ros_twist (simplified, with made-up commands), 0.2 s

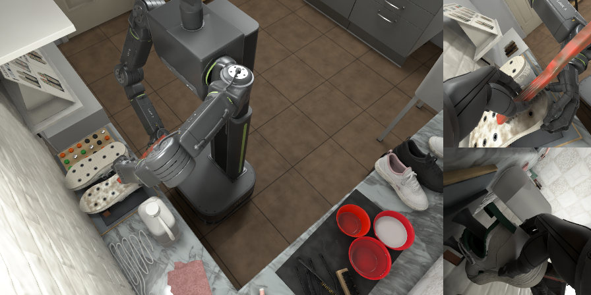R 416 31 124, 100 -4 7, 4 100 0, 65, tips 13 -3 104, 18 72 105, 4 77 106, -10 77 102, -22 76 91. L 421 27 199, -6 0 -100, -5 100 0, 13, tips 16 -26 105, 18 -52 105, 5 -52 105, -9 -36 47, -18 -35 43. Base. Camera 498 633 1271, -33 -37 -87, -75 66 0

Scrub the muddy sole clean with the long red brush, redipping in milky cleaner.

right_twist: {linear: {x: 0.002, y: 0.000, z: -0.001}, angular: {x: 0.00, y: 0.00, z: 0.00}}
right_gripper: {position: 0.050}
right_thumb: {thumb_x: 0.000, thumb_y: 0.000, thumb_z: 0.000}
right_index: {index_x: 0.000, index_y: 0.000, index_z: 0.000}
right_middle: {middle_x: 0.000, middle_y: 0.000, middle_z: 0.000}
right_ring: {ring_x: 0.000, ring_y: 0.000, ring_z: 0.000}
right_little: {little_x: 0.000, little_y: 0.000, little_z: 0.000}
left_twist: {linear: {x: 0.112, y: -0.004, z: -0.009}, angular: {x: 0.00, y: 0.00, z: 0.00}}
left_gripper: {position: 0.000}
left_thumb: {thumb_x: -0.004, thumb_y: 0.005, thumb_z: 0.000}
left_index: {index_x: 0.000, index_y: 0.000, index_z: 0.000}
left_middle: {middle_x: 0.000, middle_y: 0.000, middle_z: 0.000}
left_ring: {ring_x: 0.000, ring_y: 0.000, ring_z: 0.000}
left_little: {little_x: 0.000, little_y: 0.000, little_z: 0.000}
cmd_vel: {linear: {x: 0.000, y: 0.000}, angular: {z: 0.00}}
